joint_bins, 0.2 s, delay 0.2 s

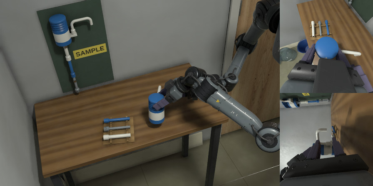R joints -11 33 -38 118 49 -14 -83, 497 -240 869, 100 -9 -2, -3 -11 -99, 40. L joints 44 -3 -52 87 -24 -74 50, 592 -154 931, 69 -28 -67, -47 -87 -13, 68. Torso joints 350. Base. Camera 902 807 1947, -17 -70 -69, -95 30 -7

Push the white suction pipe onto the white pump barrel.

150 124 133 130 118 74 101 107 141 139 117 128 112 136 105 158 128 128 128 128
